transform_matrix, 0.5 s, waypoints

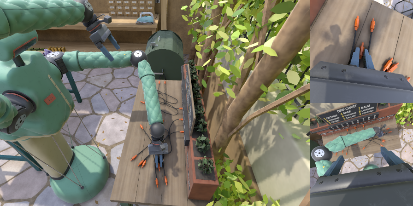R 555 33 1381, 50 0 -87, 1 -100 0, 110. L 792 -233 816, 9 -60 -80, -99 -16 1, 13. Base. Camera 817 -718 1761, -7 73 -68, 100 8 -1
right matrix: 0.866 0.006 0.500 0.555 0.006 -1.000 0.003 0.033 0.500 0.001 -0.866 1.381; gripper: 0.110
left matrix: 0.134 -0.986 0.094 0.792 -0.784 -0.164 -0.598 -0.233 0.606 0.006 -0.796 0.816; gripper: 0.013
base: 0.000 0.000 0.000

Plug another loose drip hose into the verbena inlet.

right matrix: 0.866 0.006 0.500 0.556 0.006 -1.000 0.003 0.033 0.500 0.001 -0.866 1.380
left matrix: 0.205 -0.967 0.154 0.797 -0.769 -0.257 -0.586 -0.223 0.606 0.002 -0.796 0.852; gripper: 0.000
